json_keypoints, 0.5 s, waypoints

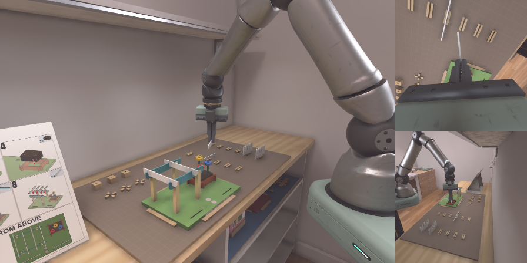R 339 -374 937, 0 0 -100, -92 38 0, 2. Base. Camera 521 447 1202, -15 -95 -27, -99 15 0
{"arm": {"points": [339.4, -373.7, 1057.2, 349.3, -378.3, 937.2, 328.9, -369.9, 937.2]}, "base": [0.0, 0.0, 0.000]}

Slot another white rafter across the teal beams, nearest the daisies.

{"arm": {"points": [388.9, -296.1, 1082.7, 398.6, -294.7, 962.7, 378.9, -297.6, 962.8]}, "base": [0.1, 0.2, 0.000]}
